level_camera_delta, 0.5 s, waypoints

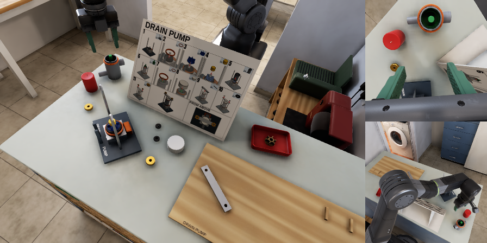R -229 446 636, 1 100 0, 90 -1 43, 66. Base. Camera 646, 7 80 59, 100 -9 0

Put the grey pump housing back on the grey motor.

R485565574500501501500 B500500500
